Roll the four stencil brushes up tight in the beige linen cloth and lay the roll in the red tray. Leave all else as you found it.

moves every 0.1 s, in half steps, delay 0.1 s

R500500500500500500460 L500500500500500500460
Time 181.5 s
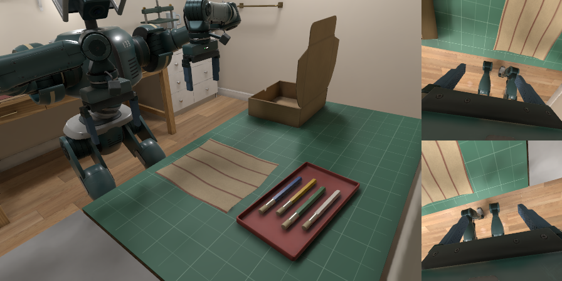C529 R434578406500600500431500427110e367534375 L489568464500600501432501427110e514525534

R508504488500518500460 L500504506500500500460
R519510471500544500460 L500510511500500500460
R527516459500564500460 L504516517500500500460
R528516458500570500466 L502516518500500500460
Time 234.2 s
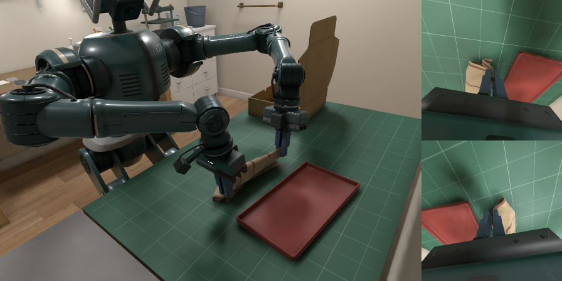C529 R504606373512599512430499571007e423541353 L543607412492598484569494428006e547541497

R557504452503504503500e556510526 L561502448499502499500
R551506452 L553504451
R547504451501500501500 L549506452500500497500
R546506450501500501500 L547506451
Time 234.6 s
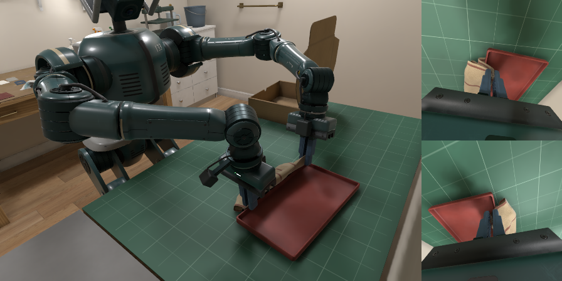C529 R515607363510599514432496573007e435543359 L556608401491598484568494427006e543543485

R546506452 L546506452
R533512465 L533512465
R518516481500502500500 L518516481
R506520491 L507520496
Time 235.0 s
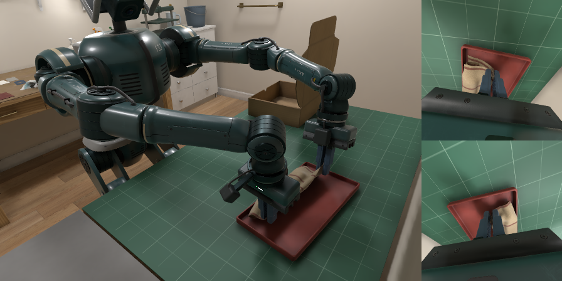C529 R523609355509598515432495573007e446547367 L564610393491598484568494427006e537547470

R501520499 L501520499
R500514500499500499500 L500516503
hold
hold
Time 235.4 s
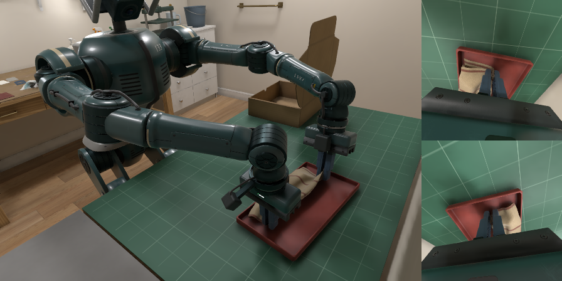C529 R523612354509598515432495573007e447550368 L564613392492598484568493427006e536550469

hold
R499500499
hold
hold
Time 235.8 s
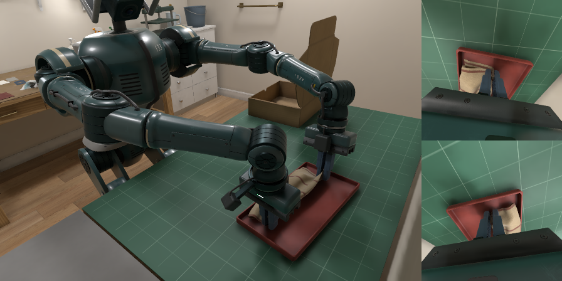C529 R523612354509598515432495573007e447550368 L564613393492598484568493427006e536550469

hold
hold
hold
hold
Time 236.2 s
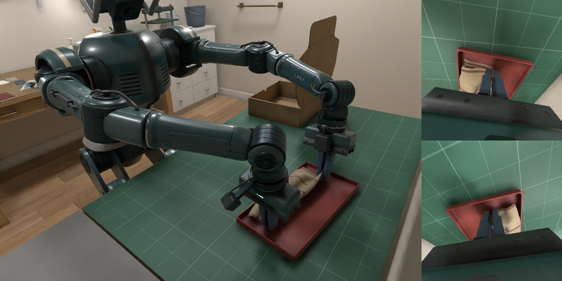C529 R523612354509598515432495573007e447550368 L564613393492598484568493427006e536550469

hold
hold
hold
hold
hold
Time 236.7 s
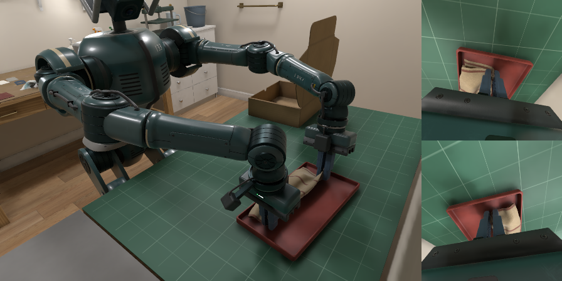C529 R523612354509598515432495573007e447550368 L564613393492598484568493427006e536550469

hold
hold
hold
hold
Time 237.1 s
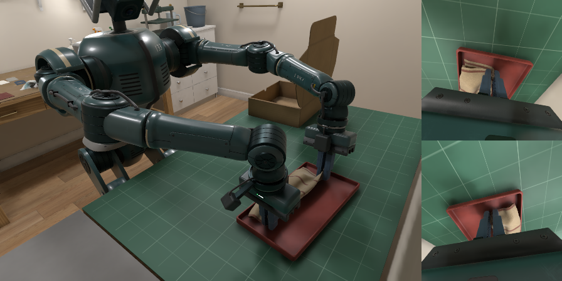C529 R523612354509598515432495573007e447550368 L564613393492598484568493427006e536550469

hold
hold
hold
hold
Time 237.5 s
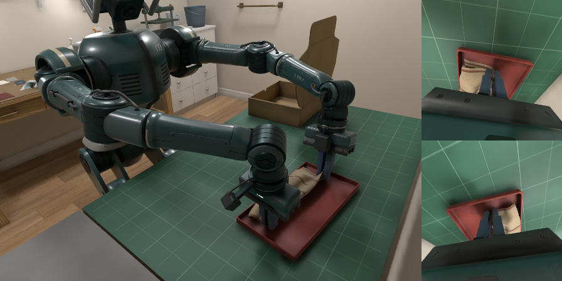C529 R523612354509598515432495573007e447550368 L564613393492598484568493427006e536550469

hold
hold
hold
hold
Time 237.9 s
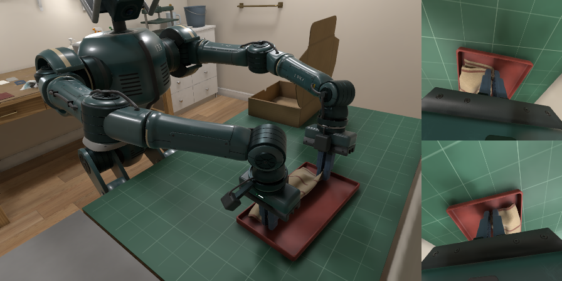C529 R523612354509598515432495573007e447550368 L564613393492598484568493427006e536550469

hold
hold
hold
hold
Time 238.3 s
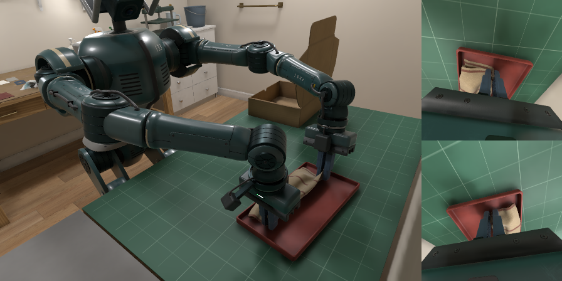C529 R523612354509598515432495573007e447550368 L564613393492598484568493427006e536550469

hold
hold
hold
hold
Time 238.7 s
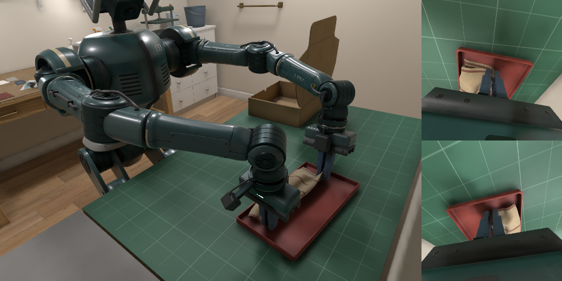C529 R523612354509598515432495573007e447550368 L564613393492598484568493427006e536550469

hold
hold
hold
hold
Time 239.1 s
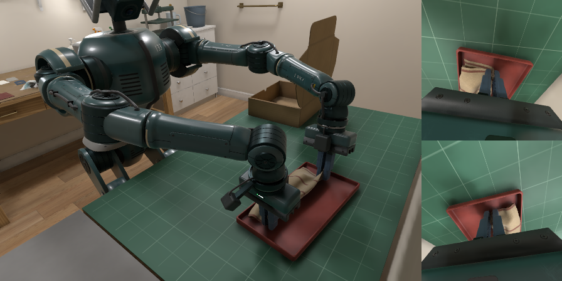C529 R523612354509598515432495573007e447550368 L564613393492598484568493427006e536550469

hold
hold
hold
hold
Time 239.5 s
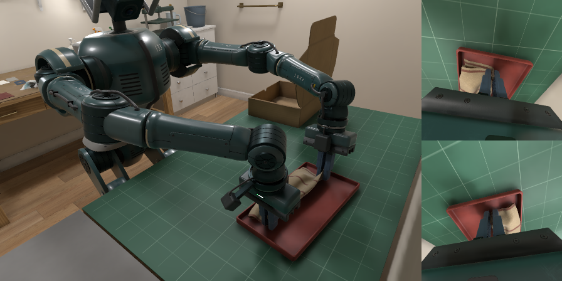C529 R523612354509598515432495573007e447550368 L564613393492598484568493427006e536550469

hold
hold
hold
hold
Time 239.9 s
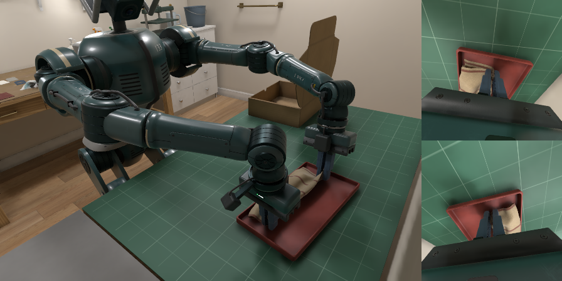C529 R523612354509598515432495573007e447550368 L564613393492598484568493427006e536550469

hold
hold
hold
hold
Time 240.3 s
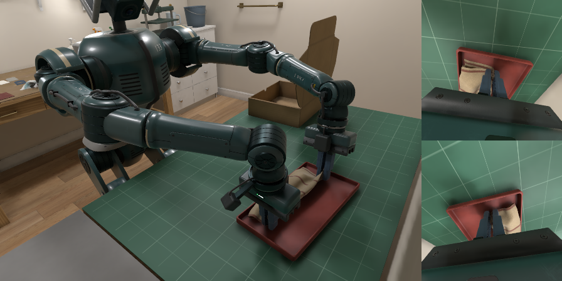C529 R523612354509598515432495573007e447550368 L564613393492598484568493427006e536550469

hold
hold
hold
hold
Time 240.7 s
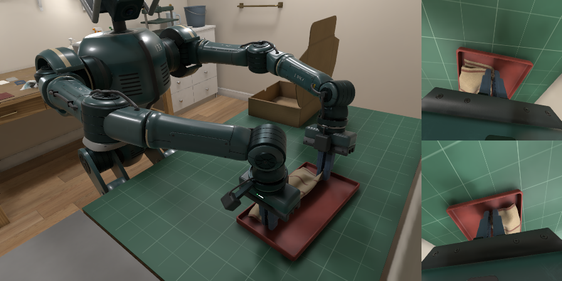C529 R523612354509598515432495573007e447550368 L564613393492598484568493427006e536550469

hold
hold
hold
hold
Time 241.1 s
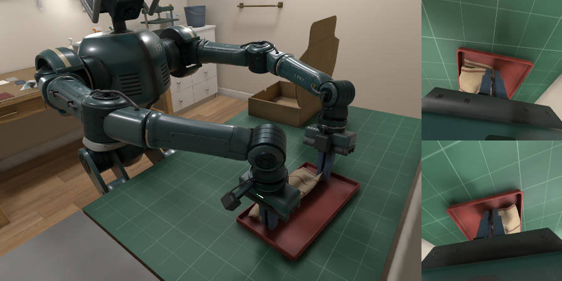C529 R523612354509598515432495573007e447550368 L564613393492598484568493427006e536550469

hold
hold
hold
hold
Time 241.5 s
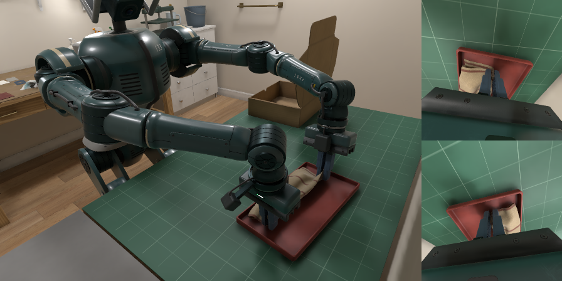C529 R523612354509598515432495573007e447550368 L564613393492598484568493427006e536550469

hold
hold
hold
hold
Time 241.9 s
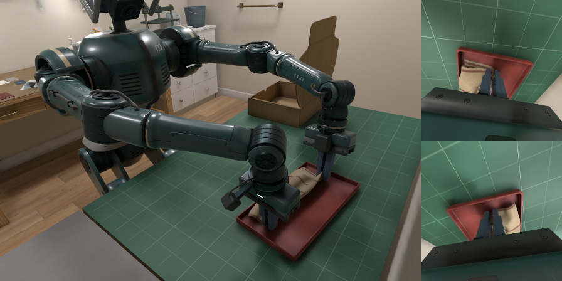C529 R523612354509598515432495573007e447550368 L564613393492598484568493427006e536550469

hold
hold
hold
hold
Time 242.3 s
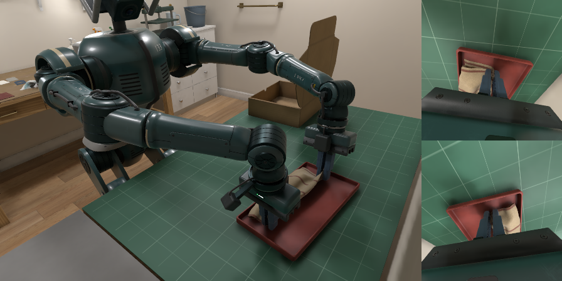C529 R523612354509598515432495573007e447550368 L564613393492598484568493427006e536550469

hold
hold
hold
hold
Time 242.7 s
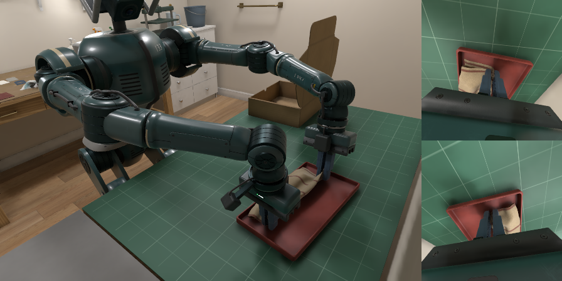C529 R523612354509598515432495573007e447550368 L564613393492598484568493427006e536550469

hold
hold
hold
hold
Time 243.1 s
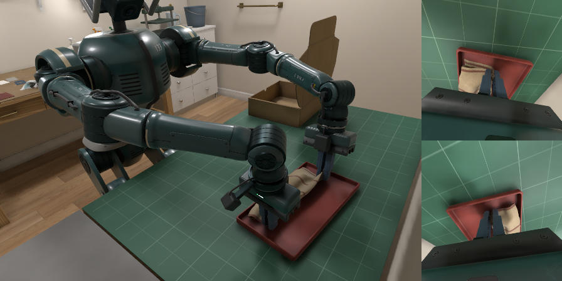C529 R523612354509598515432495573007e447550368 L564613393492598484568493427006e536550469

hold
hold
hold
hold
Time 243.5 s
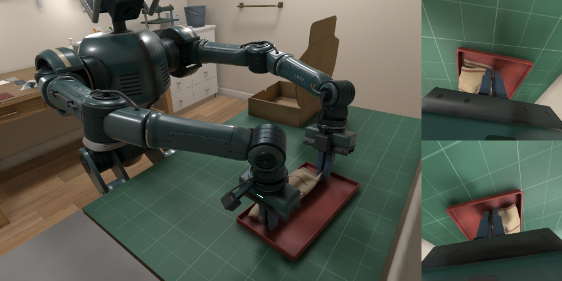C529 R523612354509598515432495573007e447550368 L564613393492598484568493427006e536550469

hold
hold
hold
hold
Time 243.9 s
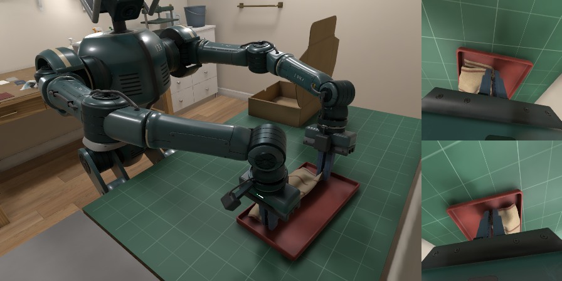C529 R523612354509598515432495573007e447550368 L564613393492598484568493427006e536550469

hold
R507498493490500490500 L508498491491500492500
R514496486480500481500 L515496484481500482500
R517492480474500475500 L518492481477500478500
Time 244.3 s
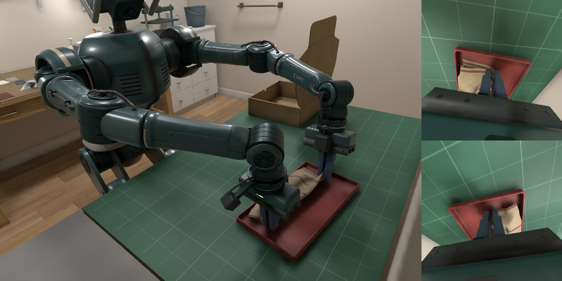C529 R524612353513599511432501573007e446549367 L565613391496598480568488428006e537549470

R519490480473500474500 L518490481477500478500
R515490484470500474500 L515486484476500476500
R508486491470500474500 L510484490476500476500
R499482499473500474500 L500484500474500478500
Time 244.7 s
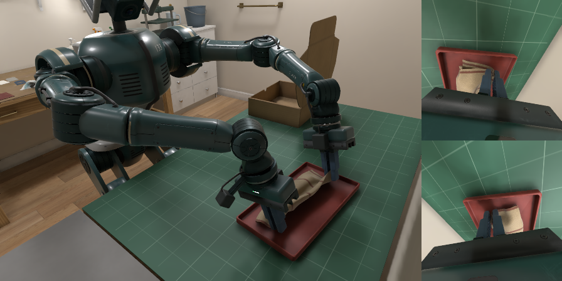C529 R527610349531595491434529570007e438545361 L568611388512592463564465432006e541547479

R492482506473500474500 L493482507474500478500
R488488513473500474500 L488486516476500476500
R483492517473500474500 L483492517477500478490
R482498519474500475500 L482500519477500481500
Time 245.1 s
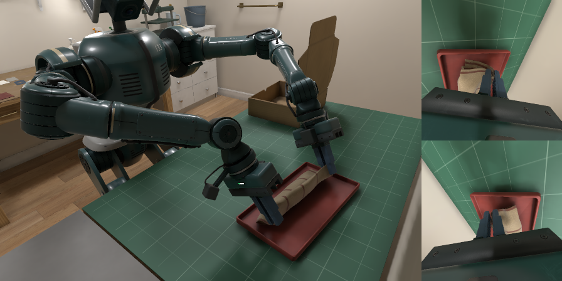C529 R526607351548583473442554561007e429540356 L567608390527581448556443440005e545544490

R483504517476500476500e479500490 L483506517478500482500
R486508514478500479500 L485510516481500482500
R489510512481500482500 L488510513484500485500
R493510507487500488500 L493508507488500489500
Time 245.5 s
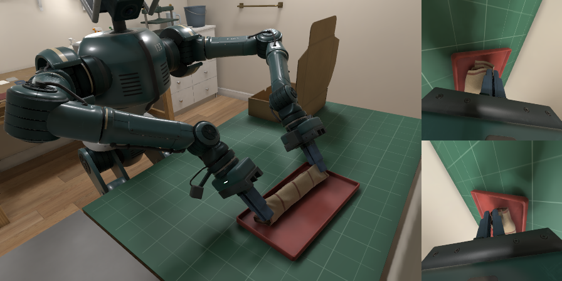C529 R522608355561569460452572550006e425540354 L563609393536568437547428449002e547546499

R496508504491500492500 L496508504493500493500
hold
L500500500499500499500
hold
